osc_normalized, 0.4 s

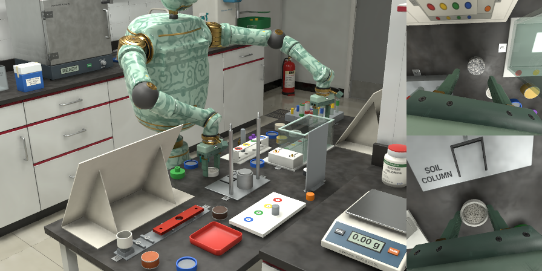R 394 -166 13, 1 -2 -100, -1 -100 2, 57. L 527 469 80, 1 0 -100, -27 -96 0, 65. Base. Camera 1498 -1455 794, -62 70 -35, 76 65 -3

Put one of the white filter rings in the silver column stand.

[0.016, -0.002, 0.159, 0.000, 0.000, 0.000, 0.22, 0.000, 0.000, 0.000, 0.000, 0.000, 0.000, -0.18, 0.000, 0.000, 0.000]
